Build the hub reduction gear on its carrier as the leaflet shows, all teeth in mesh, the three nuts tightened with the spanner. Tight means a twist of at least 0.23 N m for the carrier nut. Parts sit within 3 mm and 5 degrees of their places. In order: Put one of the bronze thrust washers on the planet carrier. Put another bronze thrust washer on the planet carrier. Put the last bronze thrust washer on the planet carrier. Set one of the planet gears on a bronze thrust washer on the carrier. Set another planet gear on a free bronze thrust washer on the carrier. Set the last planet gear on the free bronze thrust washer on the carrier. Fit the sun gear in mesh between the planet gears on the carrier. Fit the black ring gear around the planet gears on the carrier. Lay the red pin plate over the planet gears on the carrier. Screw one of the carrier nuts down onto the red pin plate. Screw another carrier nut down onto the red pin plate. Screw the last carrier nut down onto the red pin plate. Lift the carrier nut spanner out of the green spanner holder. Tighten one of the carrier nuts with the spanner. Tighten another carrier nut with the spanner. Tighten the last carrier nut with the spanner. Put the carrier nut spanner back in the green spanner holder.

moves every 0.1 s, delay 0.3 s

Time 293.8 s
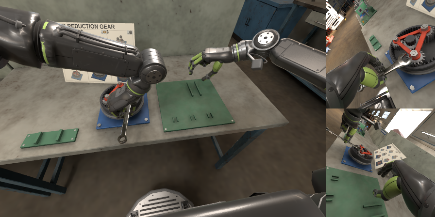C550 R536577359460591510412459524045t515517625i524577625m507577625r490540566l479539559e618547289 L468590319501600500600499505013t516468624i523440626m506440625r490457556l478458551e429514292 E491550

L497499504
L497498503
L498498503
L498499503t501486495
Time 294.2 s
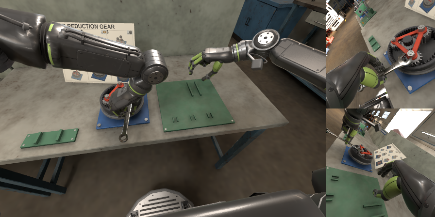C550 R536577359460591510412459524045t515517625i524577625m507577625r490540566l479539559e618547289 L468591321500600500600500504013t516468624i523440626m506440625r490457556l478458551e431515293 E491550

L498499502
hold
hold
hold
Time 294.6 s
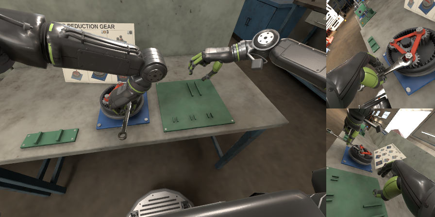C550 R536577359460591510412459524045t515517625i524577625m507577625r490540566l479539559e618547289 L467591322500600500600500504013t516468624i523440626m506440625r490457556l478458551e430515293 E491550

L499498501
L498498503
L498499504
L497499504500502500500
L493499503500508500500
